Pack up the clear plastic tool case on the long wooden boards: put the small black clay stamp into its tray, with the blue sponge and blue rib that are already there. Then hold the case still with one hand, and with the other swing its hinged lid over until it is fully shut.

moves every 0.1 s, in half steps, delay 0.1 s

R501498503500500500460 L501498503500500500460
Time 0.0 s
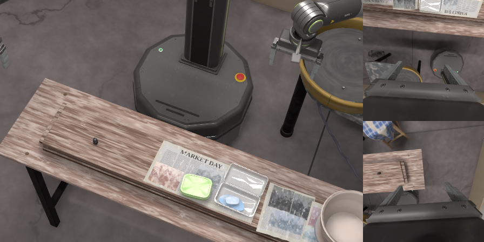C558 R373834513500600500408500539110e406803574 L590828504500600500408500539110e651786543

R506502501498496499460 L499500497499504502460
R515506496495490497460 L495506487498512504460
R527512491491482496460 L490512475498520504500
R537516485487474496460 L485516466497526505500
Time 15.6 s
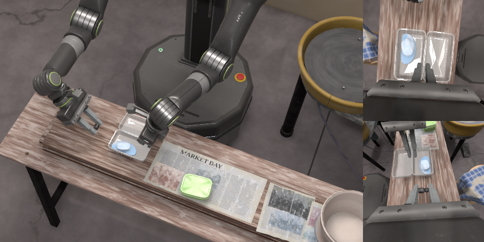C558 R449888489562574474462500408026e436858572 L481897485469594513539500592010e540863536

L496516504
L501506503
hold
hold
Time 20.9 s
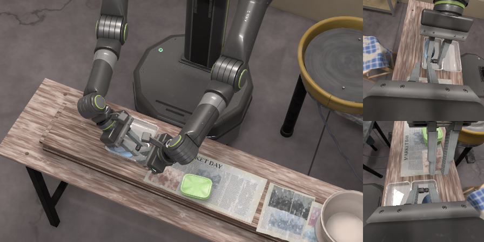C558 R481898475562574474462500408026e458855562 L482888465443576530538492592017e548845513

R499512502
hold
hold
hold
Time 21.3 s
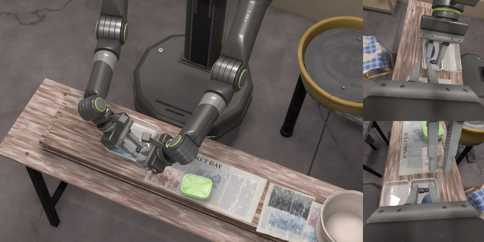C558 R481899475562574474462500408026e458855562 L482888465443576530538492592017e548845513

hold
R500498504500500500510
R500498504500500500505
hold
R501498503
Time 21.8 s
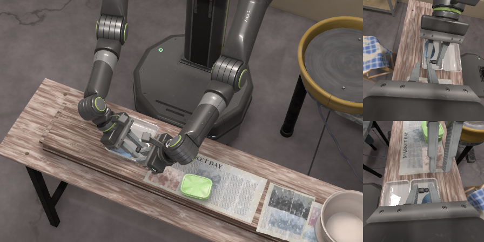C558 R481899475562574474462500408036e458855562 L482888465443576530538492592017e548845513

hold
hold
hold
R493484505
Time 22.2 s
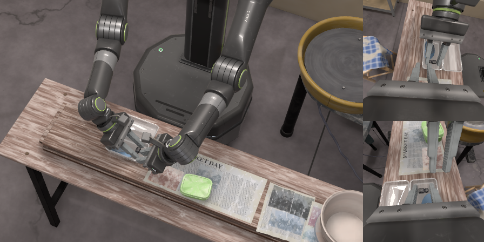C558 R481900475562574474462500408031e458855562 L482888465443576530538492592017e548845513

R487466509
R482460518
R481466529
R478478549499500497500
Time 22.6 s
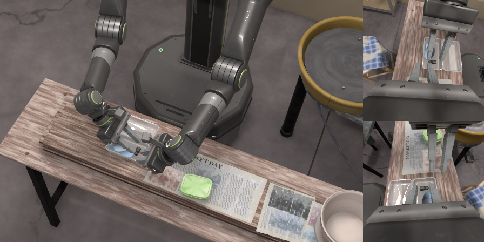C558 R478892478562574474461500408031e456858565 L482888465443576530538492592017e548845513

R475492568 L500498504
R473500578499500497500 L494506508
R474502581 L485518513
R474502581498498495500 L480524513
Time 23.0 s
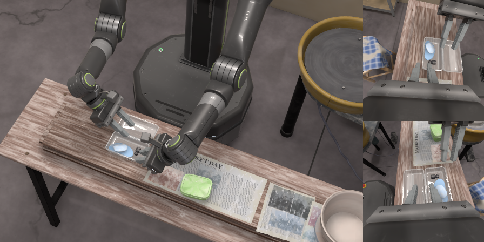C558 R472892494563573473461500408031e454869578 L481890466443576530538492592017e547846514

R473504582 L480526513
R475506582499500497500 L482524514
R479510574499500497500 L481524515
R484526555 L482524514
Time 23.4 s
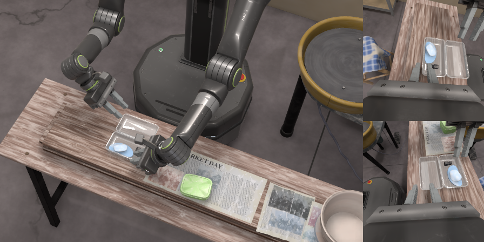C558 R466893511564571472461499408031e451876593 L476896468443576531539492592017e543845515

R490544529 L483520512
R496554512501500498500 L491512509
R501556503
R510544498
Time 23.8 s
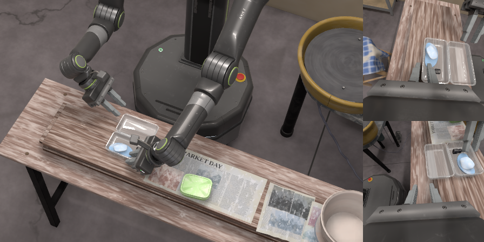C558 R465904515565571473461500408031e452878599 L474900469443576530538492592017e541844515

R517524493
R521510493
R524502492
R516498495
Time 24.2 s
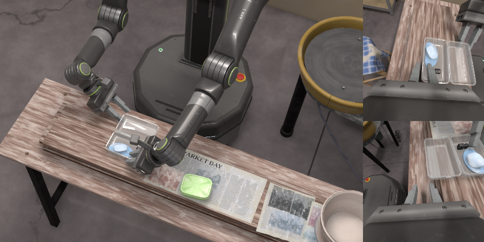C558 R469908513565571473461500408031e456879597 L474900469443576530538492592017e541844515

R505498498
hold
hold
hold
hold
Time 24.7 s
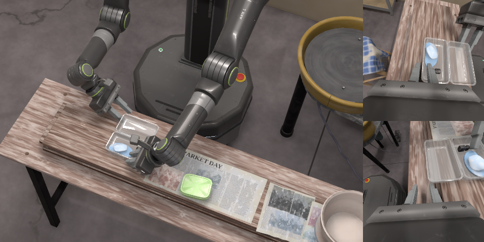C558 R470908513565571472461500408031e456878597 L474900469443576530538492592017e541844515

hold
L503496504
hold
hold
L503498504500500500483
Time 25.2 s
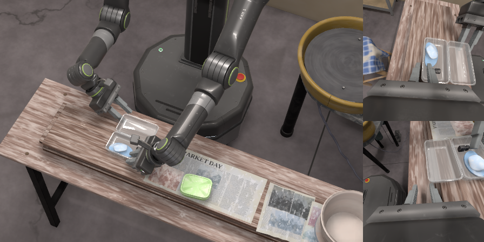C558 R470908513565571472461500408031e456878597 L474900469443576530538492592017e542844515

hold
L501496503
hold
hold
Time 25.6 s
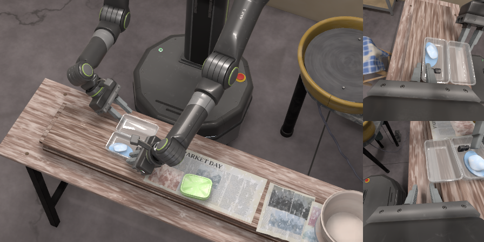C558 R470908513565571472461500408031e456878597 L474900469443576530538492592003e541844515

hold
hold
R503486504
R505470507
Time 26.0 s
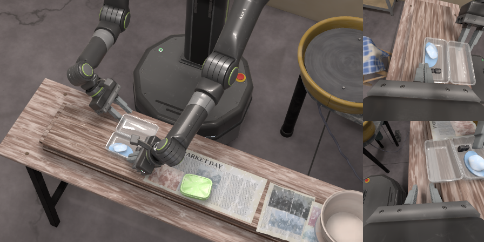C558 R470907513565571472461500408031e456879597 L474900469443576531538492592002e541844515

R505462507
R503460504
R501458498
R499460493
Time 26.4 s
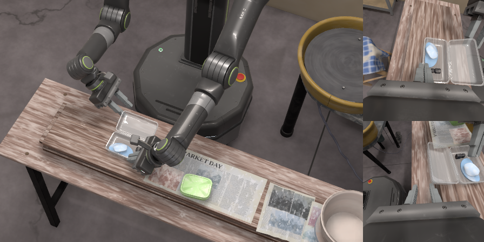C558 R470899514565571473461500408031e456878596 L474900469443576530539492592002e541844515

R498462486
R495464482
R494466477
R493470474
